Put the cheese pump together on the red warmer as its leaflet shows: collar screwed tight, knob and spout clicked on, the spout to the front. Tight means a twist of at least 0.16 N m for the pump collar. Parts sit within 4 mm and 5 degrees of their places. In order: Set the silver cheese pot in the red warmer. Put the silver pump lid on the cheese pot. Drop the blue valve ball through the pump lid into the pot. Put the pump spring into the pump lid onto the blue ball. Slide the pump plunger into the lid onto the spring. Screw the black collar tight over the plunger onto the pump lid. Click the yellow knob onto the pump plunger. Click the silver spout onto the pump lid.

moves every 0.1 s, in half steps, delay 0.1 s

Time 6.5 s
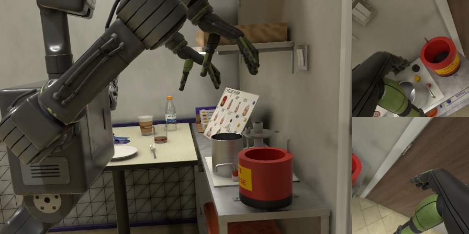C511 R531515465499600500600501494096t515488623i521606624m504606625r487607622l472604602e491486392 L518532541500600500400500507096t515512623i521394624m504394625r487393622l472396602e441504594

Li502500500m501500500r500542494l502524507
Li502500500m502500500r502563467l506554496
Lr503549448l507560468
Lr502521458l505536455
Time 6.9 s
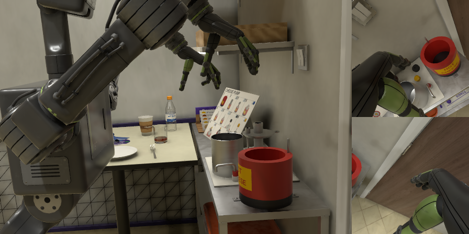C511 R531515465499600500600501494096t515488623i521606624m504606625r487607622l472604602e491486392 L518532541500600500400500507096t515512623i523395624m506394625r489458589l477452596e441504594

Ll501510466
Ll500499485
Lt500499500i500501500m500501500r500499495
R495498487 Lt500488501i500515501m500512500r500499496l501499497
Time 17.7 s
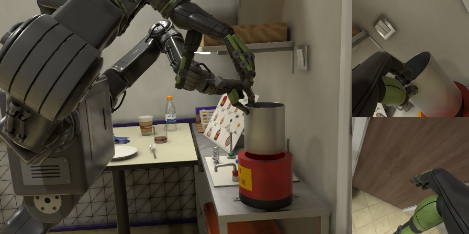C511 R515515407499600500600501494096t515488623i521606624m504606625r487607622l472604602e465502346 L552549512543587523422549461000t515458623i523445625m506445626r490458556l478458551e491488559

hold
hold
L498496501501500497500
hold
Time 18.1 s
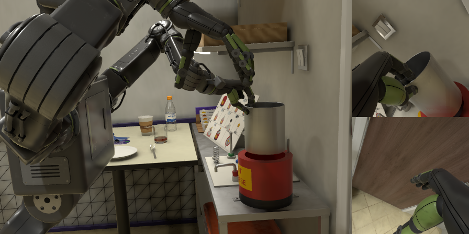C511 R515515407499600500600501494096t515488623i521606624m504606625r487607622l472604602e465502346 L552549512544587522422549461000t515458623i523445625m506445626r490458556l478458551e491488559

L497498504
L498502508503500496500
L498508508
L498514505504500498500t506459473r500499499
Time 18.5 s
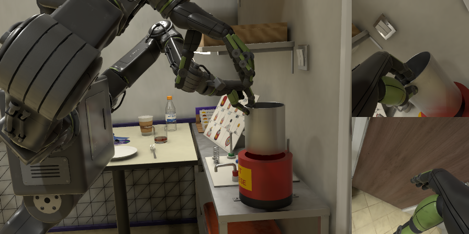C511 R515515407499600500600501494096t515488623i521606624m504606625r487607622l472604602e465502346 L552550513545586523423551461000t515458623i523445625m506445626r490458556l478458551e491489559

L499514503
L498510501
L497508499
L497506499
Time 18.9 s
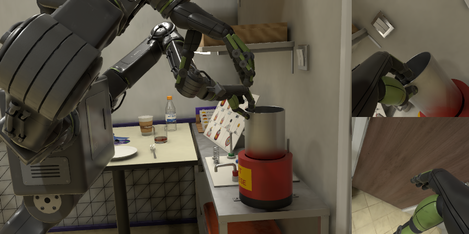C511 R516515407499600500600501494096t515488623i521606624m504606625r487607622l472604602e465502346 L552553513545586524423551462000t515458623i523445625m506445626r490457556l478458550e493490558

L496508502
L496510502
L498506501
hold
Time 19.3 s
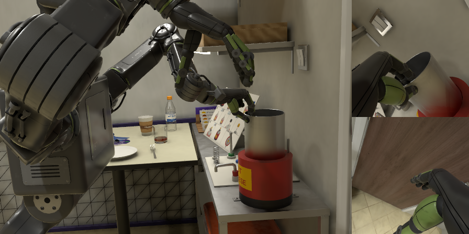C511 R515515407499600500600501494096t515488623i521606624m504606625r487607622l472604602e465502346 L552556513545586524423551462000t515458623i523445625m506445626r490457556l478458550e494491558

L497496499
hold
hold
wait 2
L496496502
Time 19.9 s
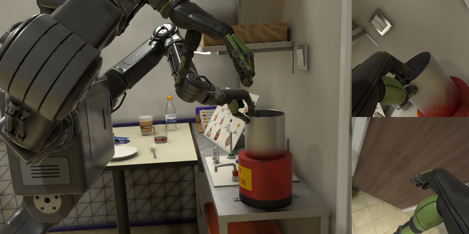C511 R515515407499600500600501494096t515488623i521606624m504606625r487607622l472604602e465502346 L552556513545586524423551462000t515458623i523445625m506445626r490457556l478458550e494491558

hold
hold
hold
L496508497m498525483
L495524498499500498500
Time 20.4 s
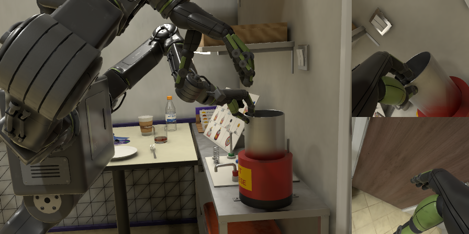C511 R515515407499600500600501494096t515488623i521606624m504606625r487607622l472604602e465502346 L552556513545586524423551462000t515458623i523445625m506445626r490457556l478458550e494491558

L495542498
L497556499e533544494
L497568499501500497500e538564500
L498574501e538570498
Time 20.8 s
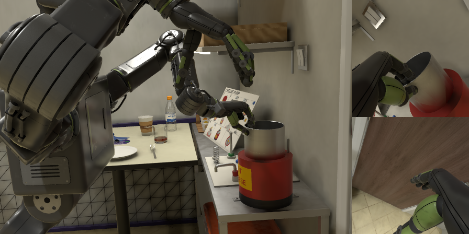C511 R515515407499600500600501494096t515488623i521606624m504606625r487607622l472604602e465502346 L552567513545586524423551462000t515458623i523445625m506445626r490457556l478458550e499497556

L496562502t505460474e529558498
L496536502
L496512502
hold
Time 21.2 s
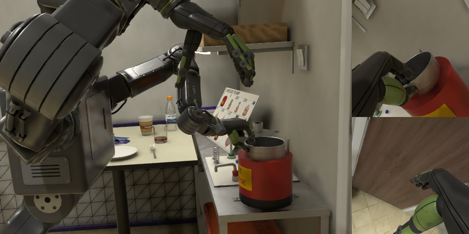C511 R516515408499600500600501494096t515488623i521606624m504606625r487607622l472604602e465502346 L552579513545586524423551461000t515458623i523445625m506445626r490457556l478458550e505509556

hold
hold
hold
R498506501e500508500 L498504501e498508501
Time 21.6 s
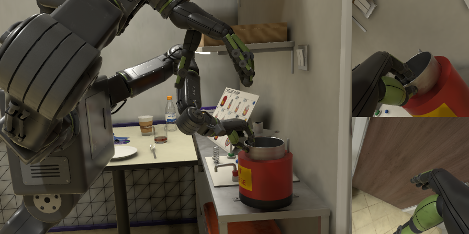C511 R515515407499600500600501494096t515488623i521606624m504606625r487607622l472604602e465502346 L551579513545586524423551462000t515458623i523445625m506445626r490457556l478458550e505509556

R498518501e500520500 L498516501e498518501
R496522502e500524500 L498520501e498524501
R496512502e500516500 L497510499
hold
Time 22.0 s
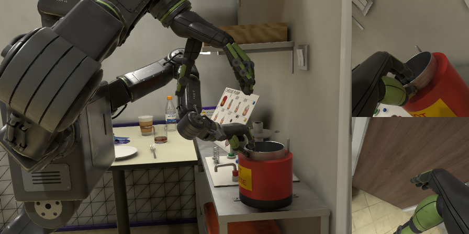C511 R515519408499600500600501494096t515488623i521606624m504606625r487607622l472604602e465506346 L552583513546586524423551461000t515458623i523445625m506445626r490457556l478458550e505513556

hold
hold
hold
L498500501500500500500t504470484i497518491m498519488
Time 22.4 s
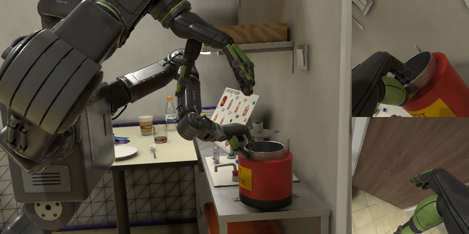C511 R515519408499600500600501494096t515488623i521606624m504606625r487607622l472604602e465506346 L552583513546586524423551461000t515458623i523445625m506445626r490457556l478458550e505513556

Lt501491497i499505498m499506497
Lt501502500i501499500m500499500
Lt502504500i503497500m500497500
Lt501506500i501496499m500495499r500500501
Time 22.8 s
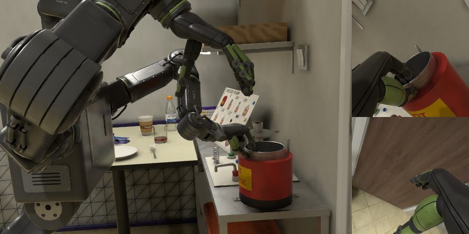C511 R515519408499600500600501494096t515488623i521606624m504606625r487607622l472604602e465506346 L552583513545586523423551461002t514459623i522442626m507443626r490457556l478458550e505513556

Lt501509501i501495500m500495499r500501502l500501501
Lt501510501i501496500r500502506l501502505
Lt501511502i501499500m500499500r500501504l501503505
L498496501t501511502r500501506l501501505
